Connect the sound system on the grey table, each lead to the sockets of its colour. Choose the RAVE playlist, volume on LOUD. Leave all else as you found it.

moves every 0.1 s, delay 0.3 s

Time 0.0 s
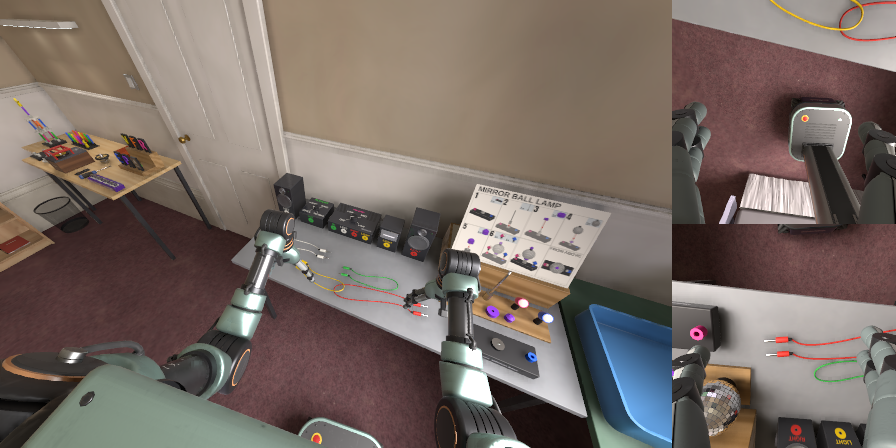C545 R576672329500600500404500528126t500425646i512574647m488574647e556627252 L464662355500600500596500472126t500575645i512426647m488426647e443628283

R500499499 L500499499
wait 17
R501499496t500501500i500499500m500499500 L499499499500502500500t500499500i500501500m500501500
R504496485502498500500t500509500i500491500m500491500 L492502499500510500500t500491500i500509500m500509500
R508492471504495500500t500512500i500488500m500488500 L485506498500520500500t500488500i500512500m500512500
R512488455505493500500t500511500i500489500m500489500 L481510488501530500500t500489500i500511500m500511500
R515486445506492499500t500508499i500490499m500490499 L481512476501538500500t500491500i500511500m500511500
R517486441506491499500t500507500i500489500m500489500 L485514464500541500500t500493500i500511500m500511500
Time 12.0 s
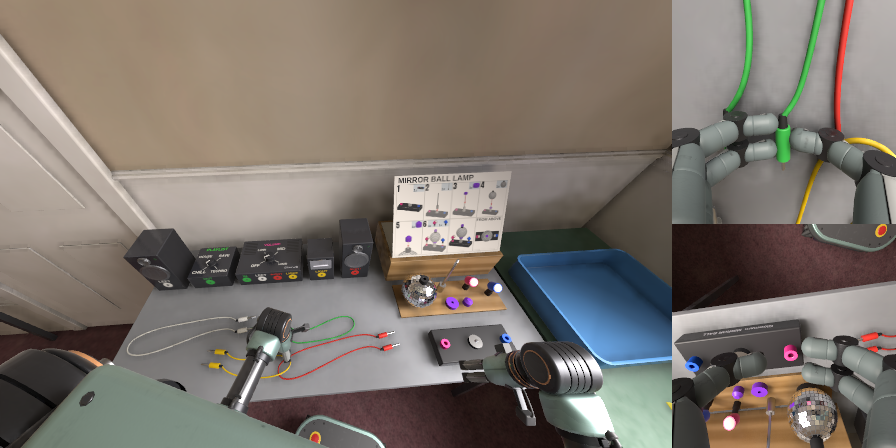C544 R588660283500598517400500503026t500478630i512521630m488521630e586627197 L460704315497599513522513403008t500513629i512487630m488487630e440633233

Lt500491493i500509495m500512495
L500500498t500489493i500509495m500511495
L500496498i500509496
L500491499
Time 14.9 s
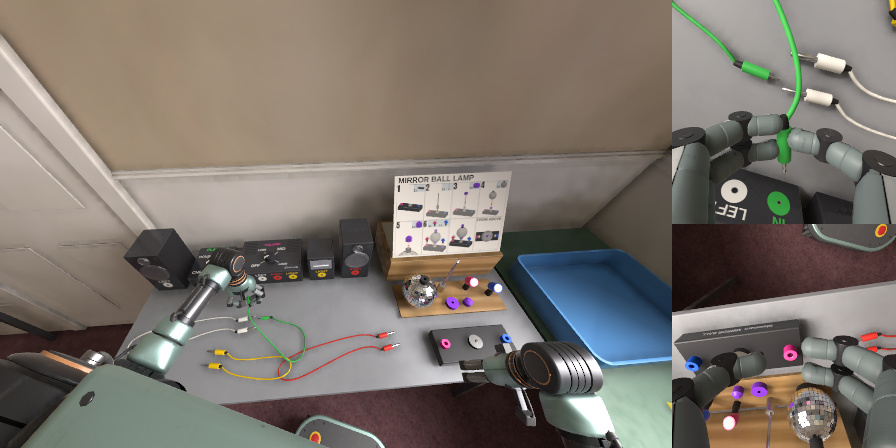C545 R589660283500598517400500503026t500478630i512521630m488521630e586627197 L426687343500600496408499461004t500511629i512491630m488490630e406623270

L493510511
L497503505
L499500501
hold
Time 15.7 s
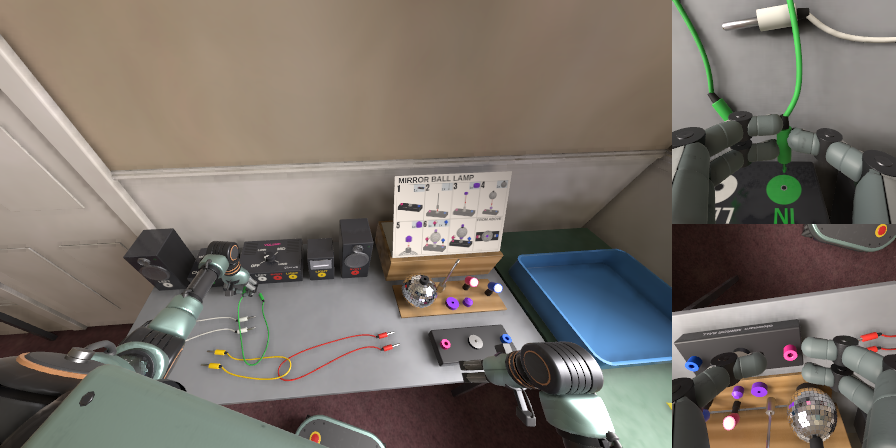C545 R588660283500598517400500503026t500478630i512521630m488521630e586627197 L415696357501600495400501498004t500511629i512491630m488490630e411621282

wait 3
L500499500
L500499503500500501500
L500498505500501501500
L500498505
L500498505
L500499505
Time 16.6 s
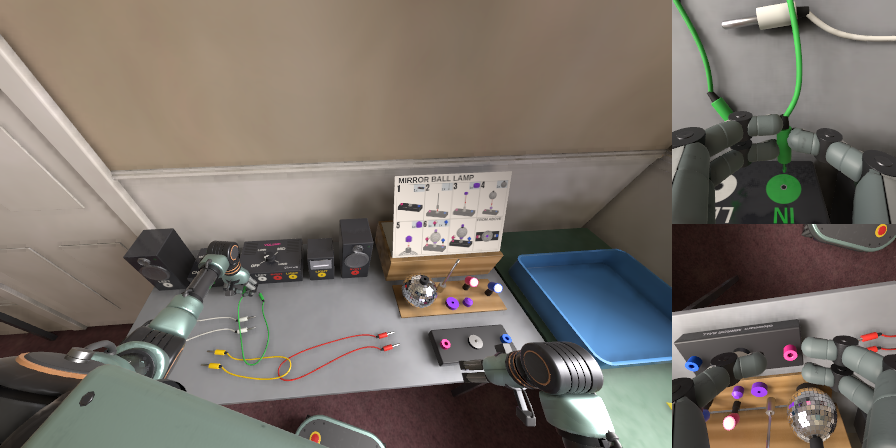C545 R589660283500598517400500503026t500478630i512521630m488521630e586627197 L415696357500600495400500498004t500511629i512491630m488490630e412621282

L499499505
L500499505
L500499504
L500499503
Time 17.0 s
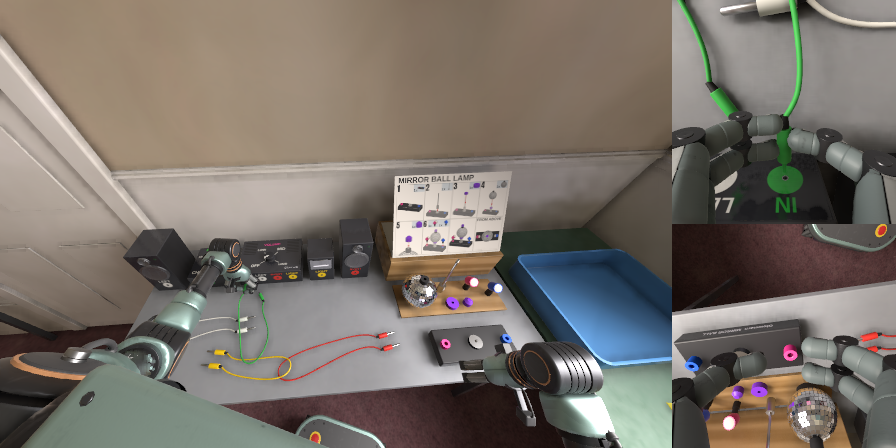C545 R588660283500598517400500503026t500478630i512521630m488521630e586627197 L415696360500600495400500499004t500511629i512491630m488490630e413620285

L500499502
L500499502
hold
hold
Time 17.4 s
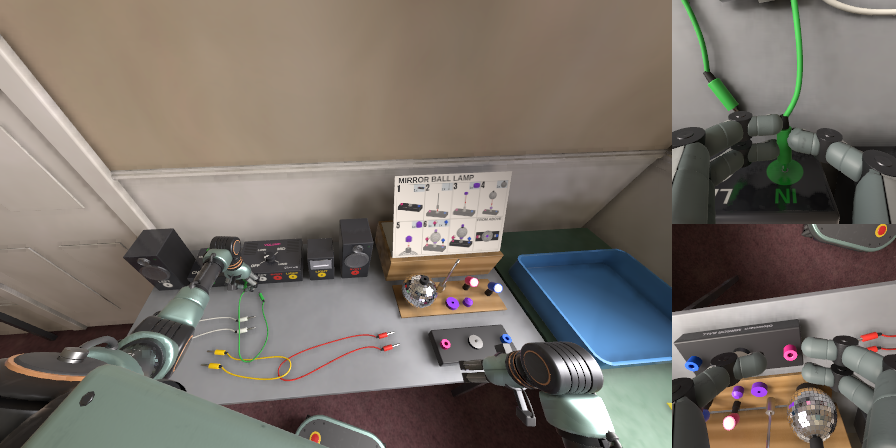C545 R588660283500598517400500503026t500478630i512521630m488521630e586627197 L415696362500600495400500499004t500511629i512491630m488490630e414620287

L500497505
L499496509t500484489i500514492m500515492
L499496513t500482488i500515491m500516491
L499496515t500482487
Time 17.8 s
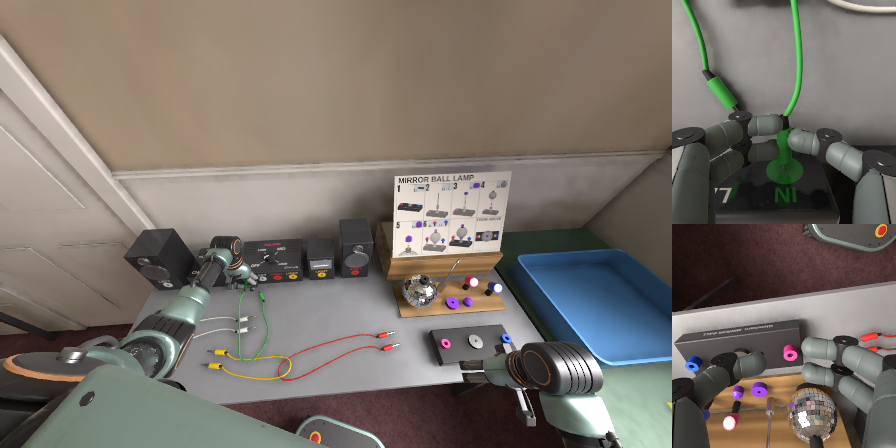C545 R589660283500598517400500503026t500478630i512521630m488521630e586627197 L415696362500600495400500499004t500511629i512491630m488490630e415620288

L499494519t500482487i500516490m500516490
L499494519m500517490
L499493520t500482486
L499494519
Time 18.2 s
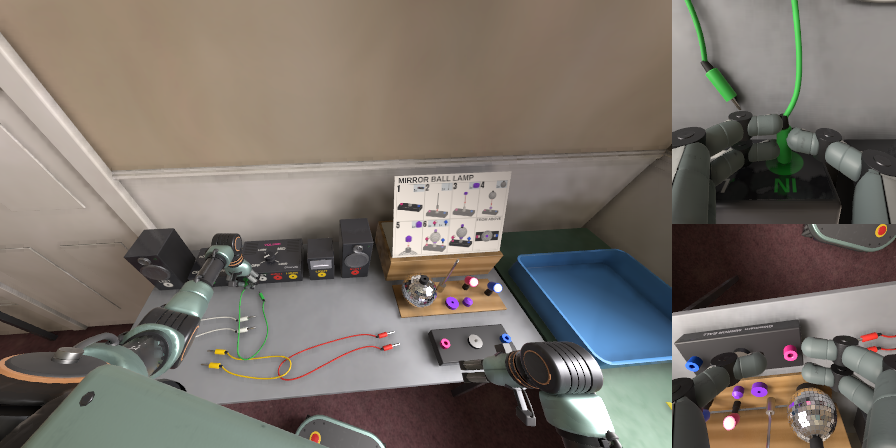C544 R589660283500598517400500503026t500478630i512521630m488521630e586627198 L415696366500600494400500499003t500511629i512491630m488490630e417618293

L499495514
L500497509
L500498503
L501499499
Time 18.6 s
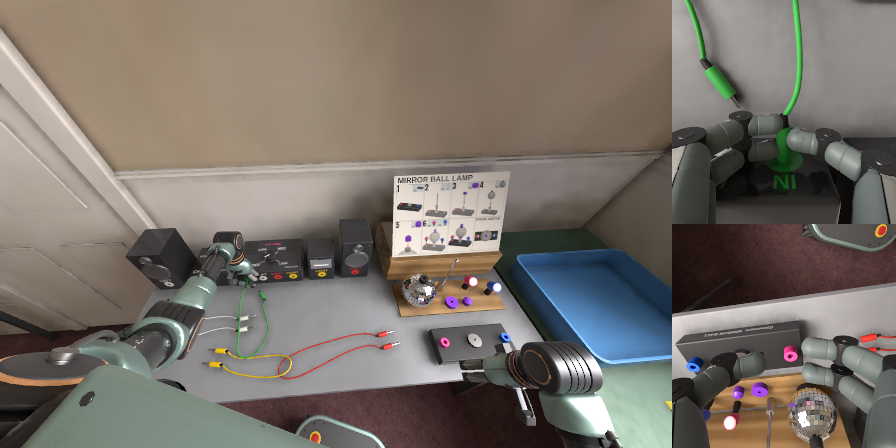C544 R588660284500598518400500503026t500478630i512521630m488521630e586628199 L414696367500600492400500499003t500511629i512491631m488490631e418617296

L501499498
L501499498
L501499498
hold
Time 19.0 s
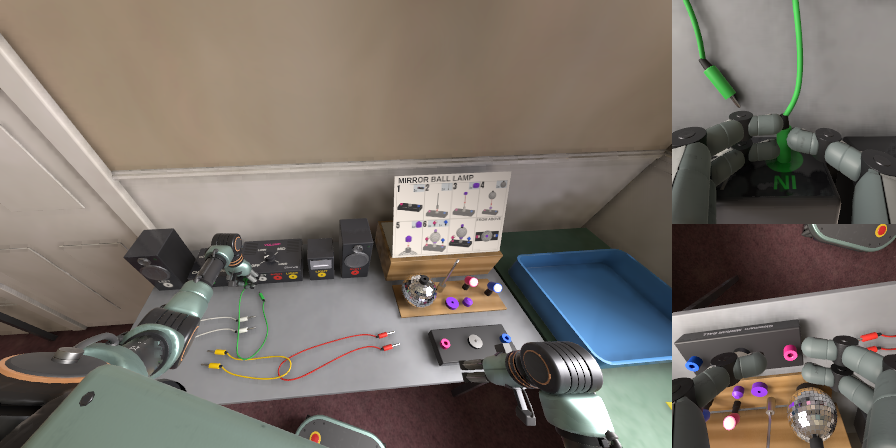C544 R589660283500598517400500503026t500478630i512521630m488521630e586627198 L415696365500600495400500499003t500511629i512491630m488490631e416619291

hold
L501499500i500516490
L501499501t500487491i500510493m500511493
L501498501t500499497i500499498m500500498
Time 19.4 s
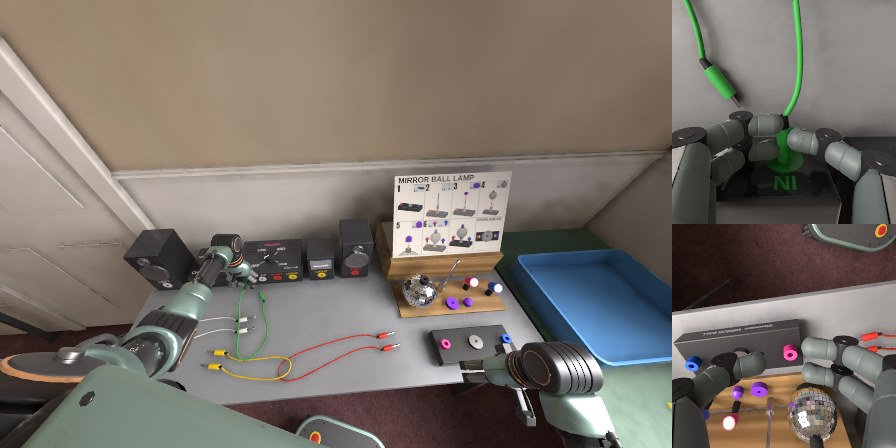C545 R589660283500598517400500503026t500478630i512521630m488521630e586627197 L415696364500600495400500499003t500511629i512491630m488490631e416619290

Lt500508501i500491500m500492500
L500498501t500510501i500489500m500490500
L500496500t500510502i500489501m500490500
L500490496t500505500i500495500m500495500
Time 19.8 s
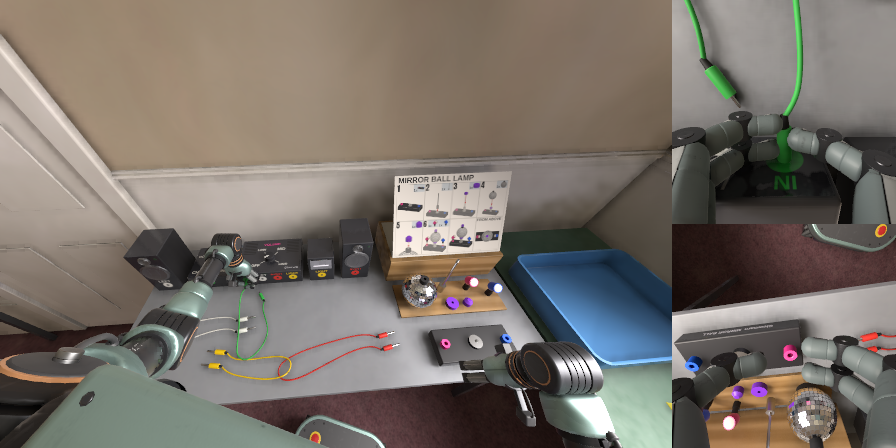C545 R588660283500598517400500503026t500478630i512521630m488521630e586627197 L415696365500600495400500499004t500511629i512491630m488490631e416618291

L501484492t500501499i500499500m500499500
L506482484500497500500t500499499
L513485477501491501500
L522491478502478501500
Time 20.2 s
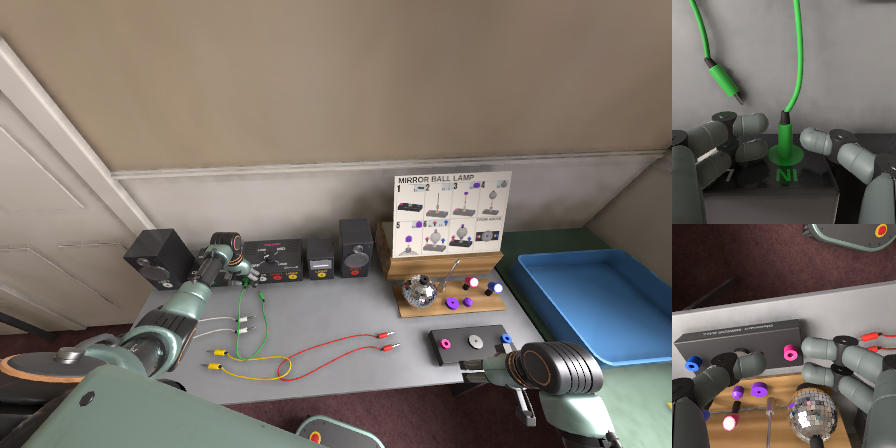C545 R588660283500598517400500503026t500478630i512521630m488521630e586627197 L415693364500600495400500499024t500521630i512480630m488480630e415618290

L529497482503466501500
L529504489503463500500
L526510493502466500500
L517516497501478500500
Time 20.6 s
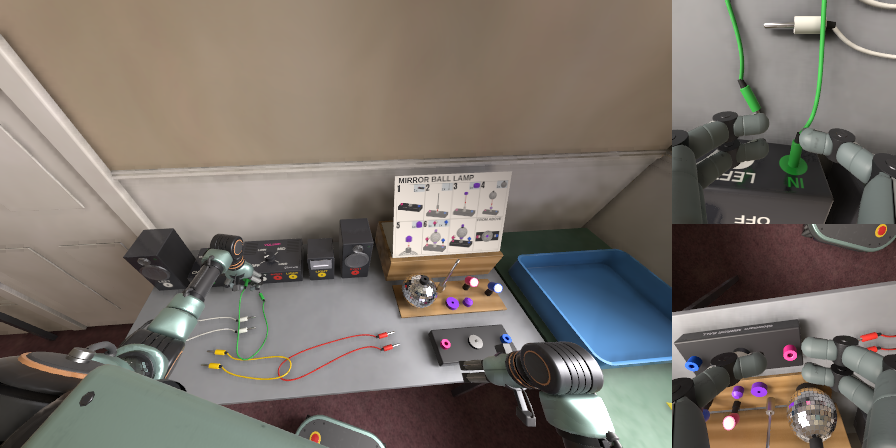C545 R589660283501598517400500503026t500478630i512521630m488521630e586627197 L421688357499600497402499478023t500521629i512481630m488481630e411621281

L510520498501489500500
L503515499
L501509499
hold
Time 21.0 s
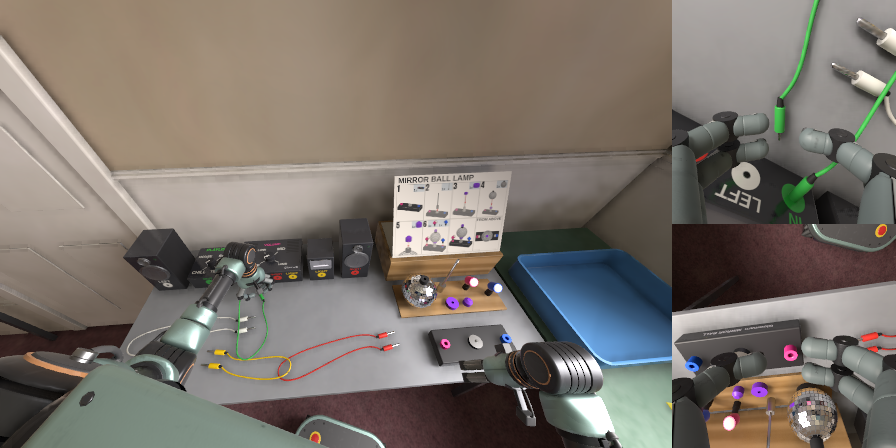C545 R588660283500598517400500503026t500478630i512521630m488521630e586627197 L430694354500600500419499441023t500520629i512481630m488481630e417626277

hold
hold
L500505501
L499511503500501500500
